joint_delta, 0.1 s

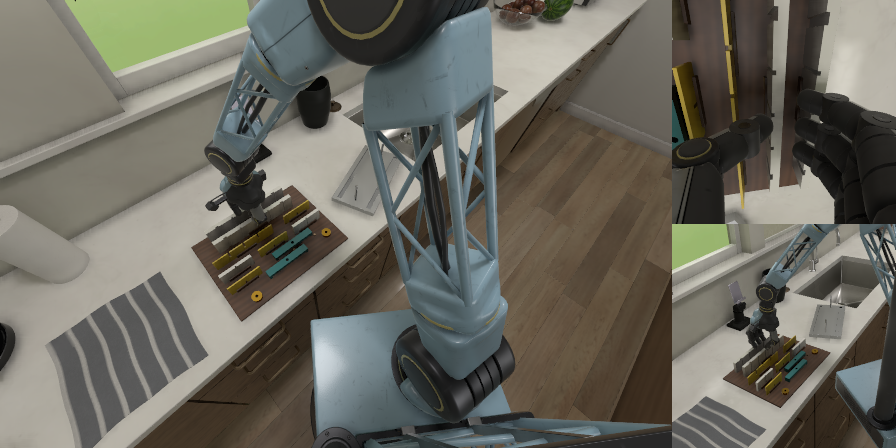R joints -26 24 18 119 -18 27 22, 526 396 1013, 17 12 -98, 80 57 21, 21, tips 0 -23 176, 30 21 178, 0 21 178, -30 21 178. Torso joints 540. Camera 10 196 1679, 55 -6 -83, -11 -99 0

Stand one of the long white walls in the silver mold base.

R484523481507483469517501i500501500m500501500r500501500
